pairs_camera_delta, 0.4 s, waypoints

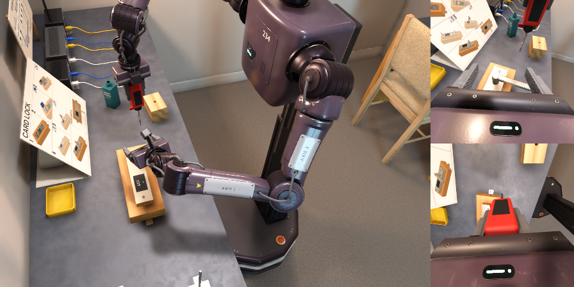R -277 -172 1163, -5 64 77, 85 -38 37, 42. L -246 3 1104, -53 -28 80, 82 -41 40, 92. Base. Camera 1066, 5 -64 -77

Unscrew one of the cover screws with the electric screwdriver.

R: position x=-15 y=+70 z=-59 rotation rx=-0.2 ry=-1.5 rz=-1.7 grip=-10 | L: position x=-4 y=-5 z=+4 | base forward=+0 left=+0 turn_left=+0.0
